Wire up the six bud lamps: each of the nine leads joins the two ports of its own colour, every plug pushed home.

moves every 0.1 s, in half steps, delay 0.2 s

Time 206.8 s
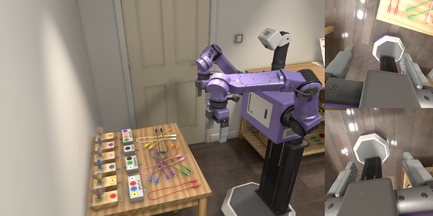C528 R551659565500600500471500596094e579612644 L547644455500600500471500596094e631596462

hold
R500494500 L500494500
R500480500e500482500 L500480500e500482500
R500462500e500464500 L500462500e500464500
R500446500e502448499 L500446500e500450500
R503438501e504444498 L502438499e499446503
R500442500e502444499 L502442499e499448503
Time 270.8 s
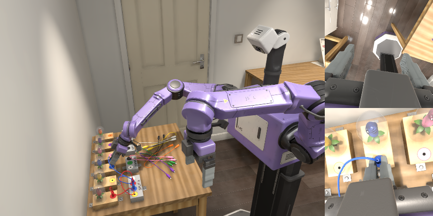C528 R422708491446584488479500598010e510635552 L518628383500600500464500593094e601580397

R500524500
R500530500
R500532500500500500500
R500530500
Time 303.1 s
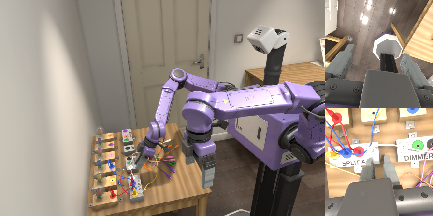C528 R460697479455588486467499595021e515619560 L519628383500600500464500593094e601580397

R539482623526452449500e526514570
R536490625531452451500e519512547
R536496625536452451500e510510524
R533498624541452453500e503502505
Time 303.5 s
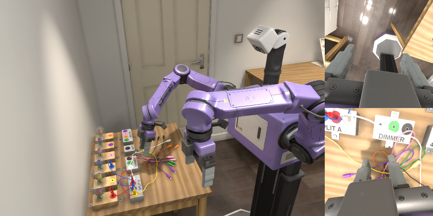C528 R466693498482598489445499584036e520620571 L518628383500600500464500593094e601580397

R530502623545452455500e496498493
R529506622550454457500e492496484
R529510622554456460500
R528512620557456462500
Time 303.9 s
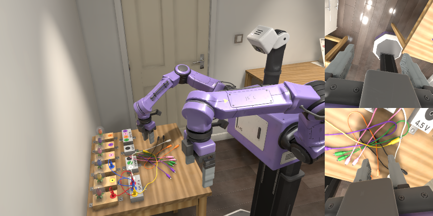C528 R471693519509599511424499564036e521621575 L518628383500600500464500593094e601580397

R527514616560456468500
R526522615562458471500
R525532608564458475500e487508478
R521546597560462481500e482522478
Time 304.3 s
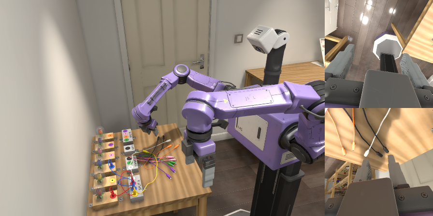C528 R477696542521584550408500539036e519619571 L518628383500600500464500593094e601580397

R519556582554464487500
R513564558540474491500
R508562534528482493500
R504544516516490496500
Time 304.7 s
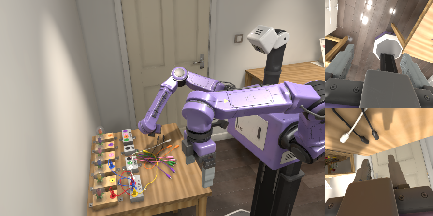C528 R481705556515561578402500519036e516624567 L518628383500600500464500593094e601580397

hold
hold
hold
R502508504498500501487
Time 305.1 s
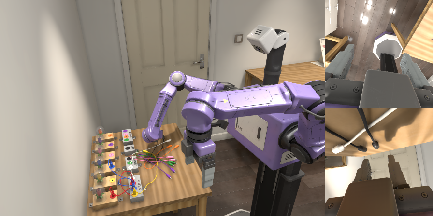C528 R481710558512555583401500515036e514627564 L518628383500600500464500593094e601580397

R503518505500500500500
R502528508
R501534506e496526500
R500532504
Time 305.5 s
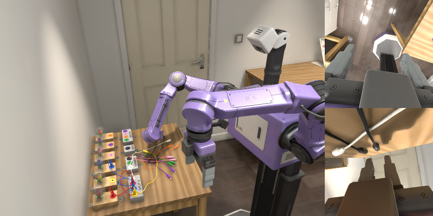C528 R481713559512555583401500515023e514628564 L518628383500600500464500593094e601580397

R502528504
R501516502
hold
hold
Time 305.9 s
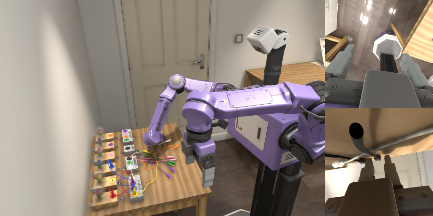C528 R481718560512555583401500515023e513632564 L518628383500600500464500593094e601580397

R500500500500500500477
hold
hold
hold
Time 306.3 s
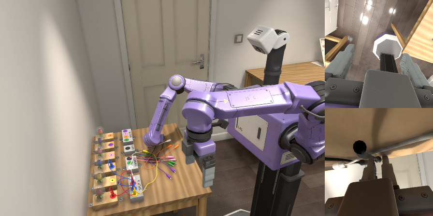C528 R481718560512555583401500515010e513632564 L518628383500600500464500593094e601580397

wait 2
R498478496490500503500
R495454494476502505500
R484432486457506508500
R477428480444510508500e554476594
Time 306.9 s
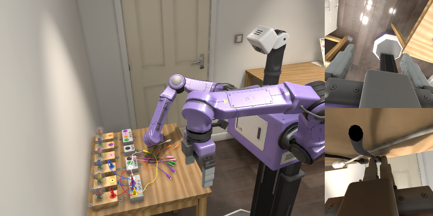C528 R481716560512557581401500515010e514631565 L518628383500600500464500593094e601580397

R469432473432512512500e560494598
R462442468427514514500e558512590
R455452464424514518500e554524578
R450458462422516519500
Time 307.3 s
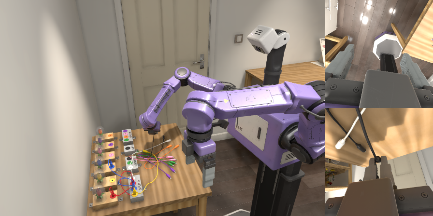C528 R476703555511585551402500521010e525627583 L519628383500600500464500593094e601580397

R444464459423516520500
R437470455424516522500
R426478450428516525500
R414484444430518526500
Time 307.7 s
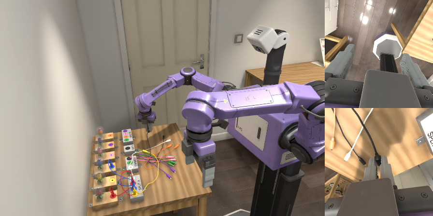C528 R467697548503600507405500531010e533632593 L518628383500600500464500593094e601580397

R405494440435518526500
R399504436439518526500
R403524441445516525500
R414544449455514522500
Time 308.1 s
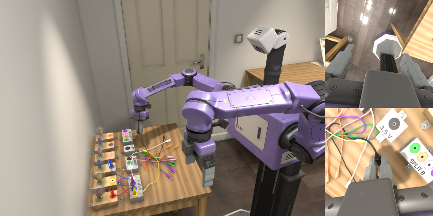C528 R451695538487594469408501540010e533634594 L518628383500600500464500593094e601580397

R437558464469510518500
R462562478483506511500
R483546488
R496526496498502501500
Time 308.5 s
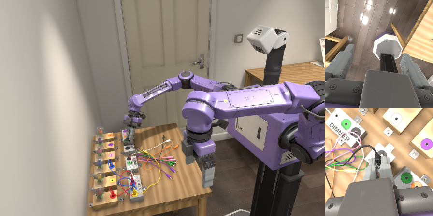C528 R439703532474583451411500546010e529637590 L518628383500600500464500593094e601580397

hold
hold
hold
hold
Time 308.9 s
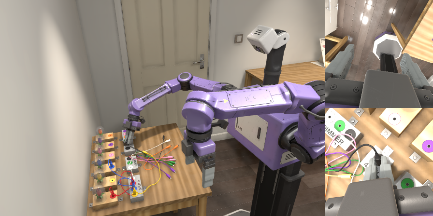C528 R438706531473583451412500547010e528638589 L518628383500600500464500593094e601580397

hold
R500506496
R502510495
R502516495
R501518497
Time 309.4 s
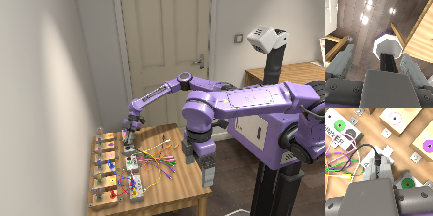C528 R438707531474583451412500547010e527638589 L518628383500600500464500593094e601580397

R500522500
R500526500
R501532502500500500500e497516499
R502538504
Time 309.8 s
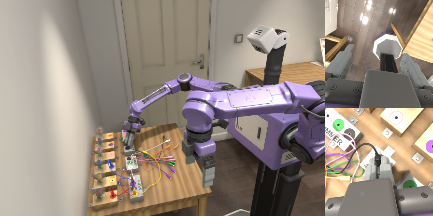C528 R438709530473582450412499547010e527639588 L519628383500600500464500593094e601580397

R503538505
hold
hold
hold
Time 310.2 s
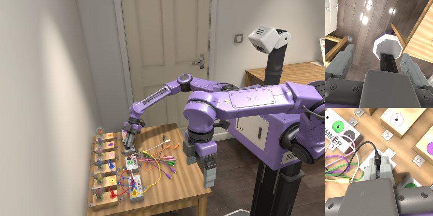C528 R438710529471581449412498547010e527641588 L519628382499600500464500593094e601580397

hold
R503516505503500496500
R500502504500500500513
R499500503
hold
R501492497
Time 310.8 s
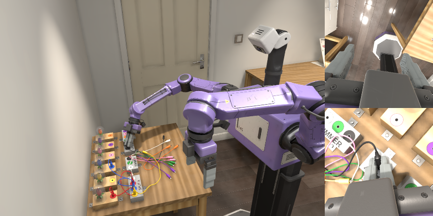C528 R438710529471581449412498547021e527641589 L519628383500600500464500593094e601580397

hold
R502496499
R500496500
R499494503
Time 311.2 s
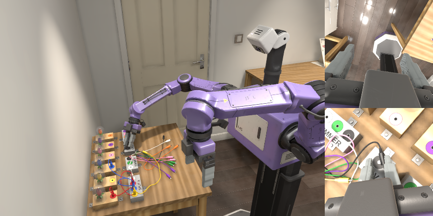C528 R438710530471581449412498547023e528640589 L518628383500600500464500593094e601580397

R500490500
hold
hold
hold
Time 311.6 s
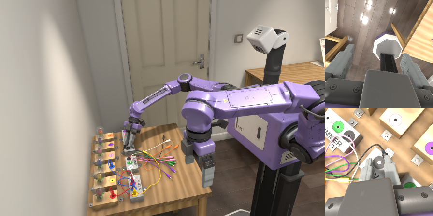C528 R437708530471581449412498547023e528640589 L518628383500600500464500593094e601580397

hold
hold
R501498502502500499505
R501488502511494495500
